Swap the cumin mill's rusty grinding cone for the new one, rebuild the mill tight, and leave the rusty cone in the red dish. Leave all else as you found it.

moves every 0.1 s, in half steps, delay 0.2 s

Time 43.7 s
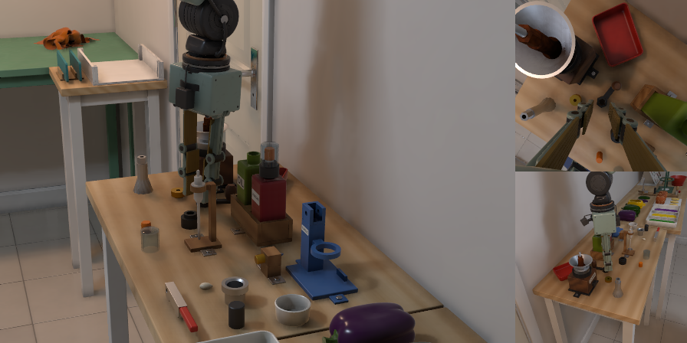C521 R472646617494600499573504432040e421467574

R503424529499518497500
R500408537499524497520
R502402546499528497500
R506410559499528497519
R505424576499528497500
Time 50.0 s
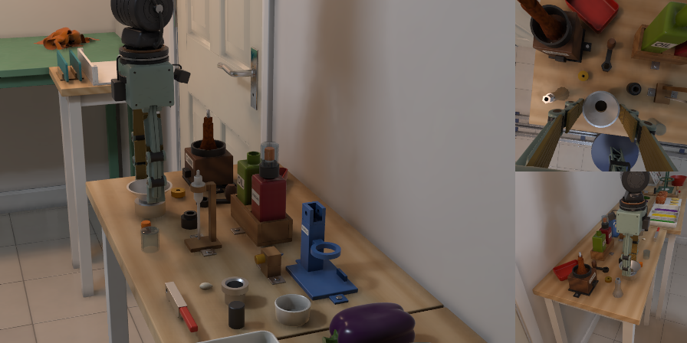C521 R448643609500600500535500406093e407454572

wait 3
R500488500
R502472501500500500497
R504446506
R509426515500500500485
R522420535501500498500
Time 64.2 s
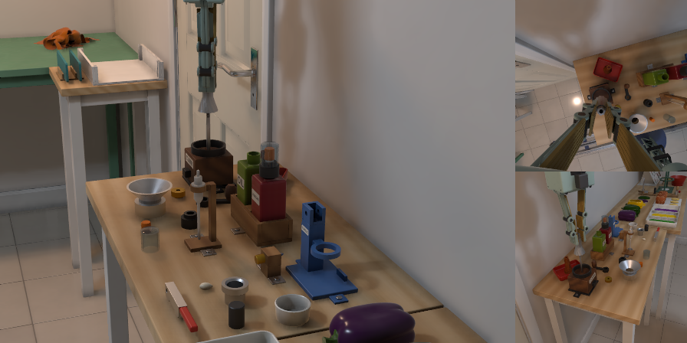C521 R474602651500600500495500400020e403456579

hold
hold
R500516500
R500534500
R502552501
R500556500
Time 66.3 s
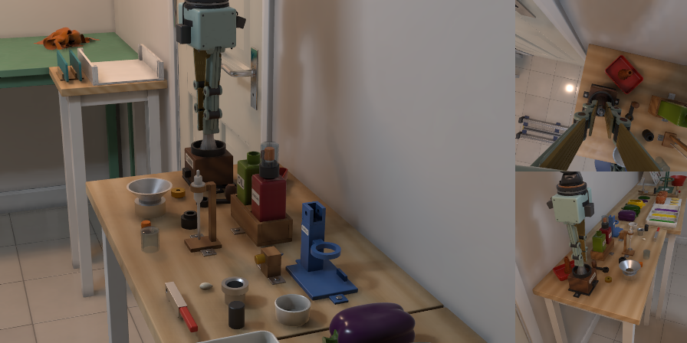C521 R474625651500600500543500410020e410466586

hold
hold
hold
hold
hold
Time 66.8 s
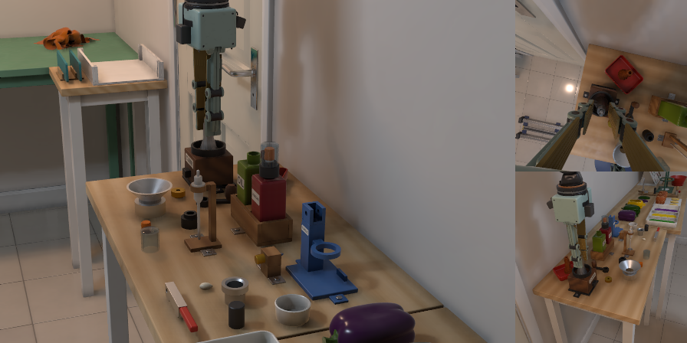C521 R474625651500600500543500410038e410466586

R500488500
R500472500
R500446500
R499426497500500500503
R495422491
R488434482499502502512
R478468465
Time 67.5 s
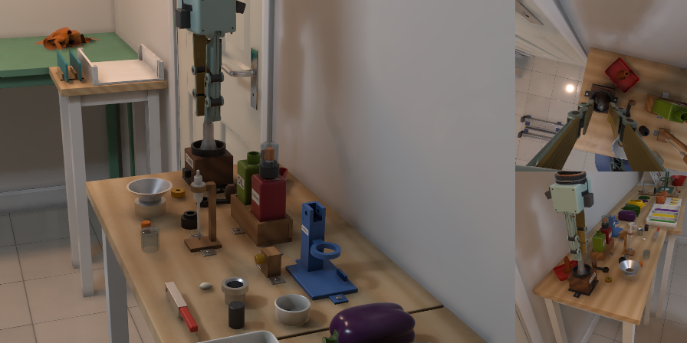C521 R474612651500600500543500410041e405459581

R465498444497502501514
R456528430498504499500
R452544422500504500517
R451556419499504502500
R454562424499506502517
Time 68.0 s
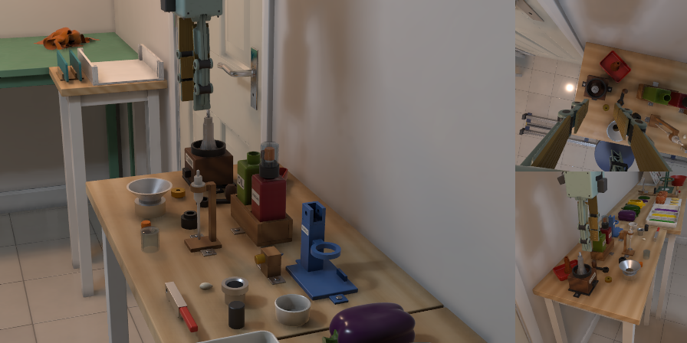C521 R467609640501600500541500409064e400451574

R452564428
R453562426497504503514
R458558430497504503500
R464552440497504501505
R473536456
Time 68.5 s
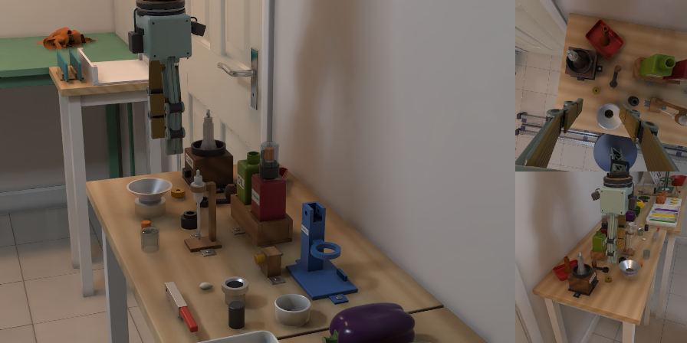C521 R455625620501600501537501407098e400448569

R481522473
R492510488
hold
hold
R499500502
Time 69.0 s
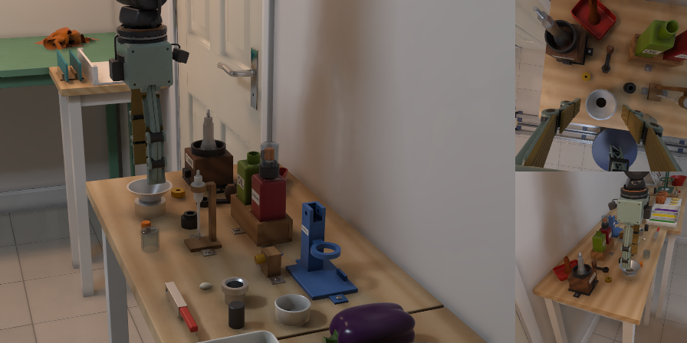C521 R448633609501600501535500406103e401448568

hold
hold
hold
R500508500
R500518500
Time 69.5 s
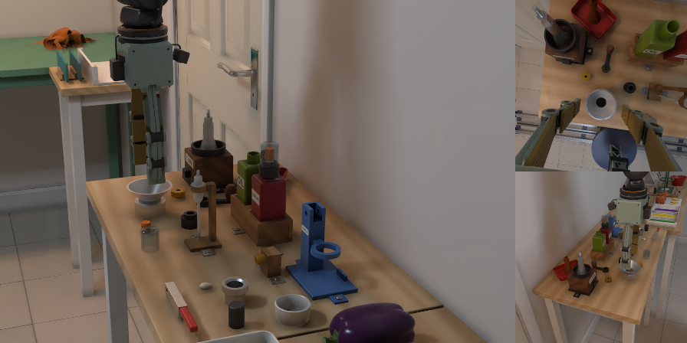C521 R448633609500600500535500406103e402448568

R500534500
R500540500
R500536500
R500524500
R500510500
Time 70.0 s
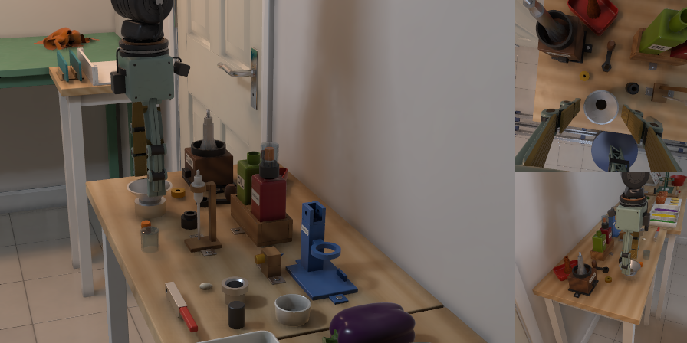C521 R448641609500600500535500406103e405452571

R498504499
hold
R500500500500502500478
hold
R500500500500500500500
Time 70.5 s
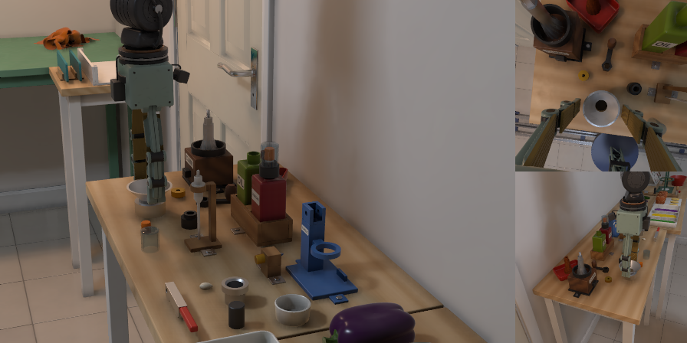C521 R448643609500600500535500406103e406454572

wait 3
R500500500500500500494
hold
hold
R500488500
R501472503
R505446509
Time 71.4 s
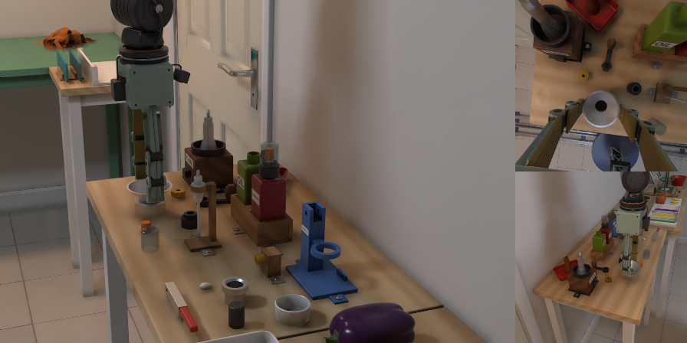C521 R448643609500600500535500406086e407454572

R513426521
R525416539
R535418556
R542422565
R543424568
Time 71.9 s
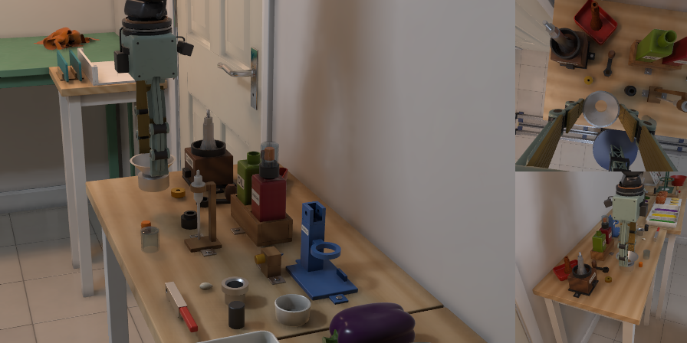C521 R452626615500600500535500406086e399447568

R543424568
R543426568
R544430570
R549440575
R550462577
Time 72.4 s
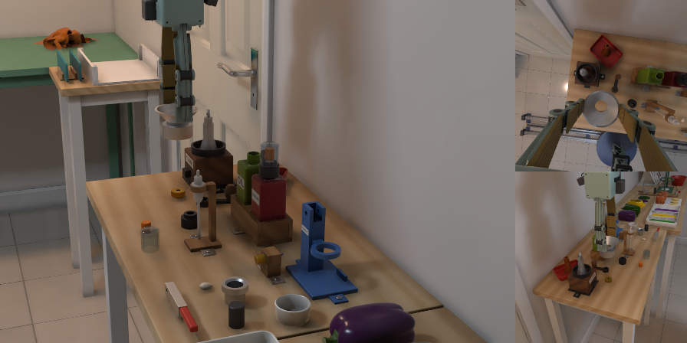C521 R463606633499600499535499406086e397447570

R547484574
R535498556
R523502533
R511502515
hold
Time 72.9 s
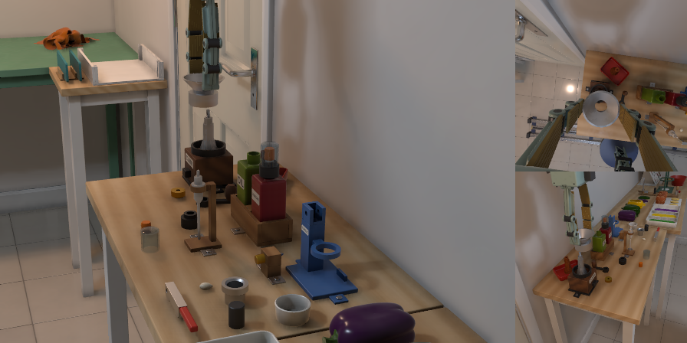C521 R473599649499600498535499406086e402455578

hold
R500498500
R500502500
R500512500
R500526500
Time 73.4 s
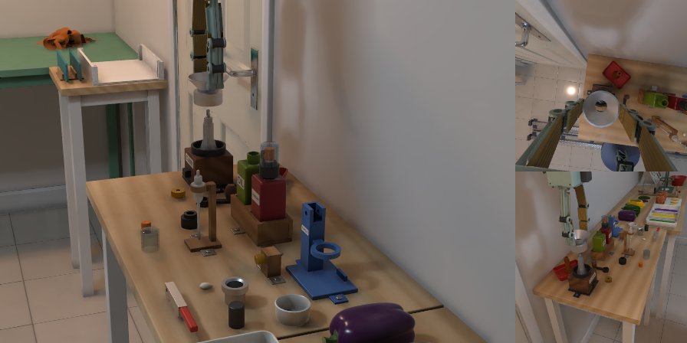C521 R475599651500600500535500406086e402455578

R500546500
R500562500
R500572500
R500572500
R500558500
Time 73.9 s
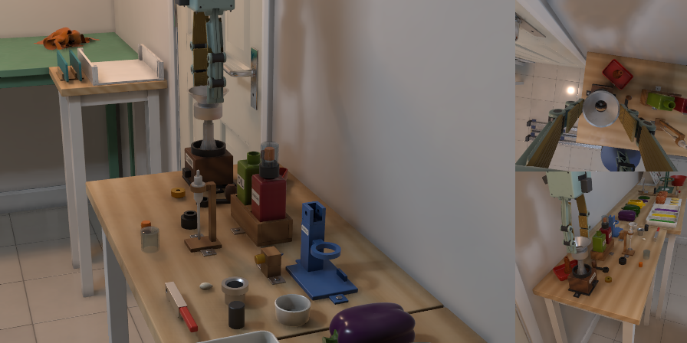C521 R475608651500600500535500406086e405459581

R500542500
R500526500
R500520500
R498518499
R500516500
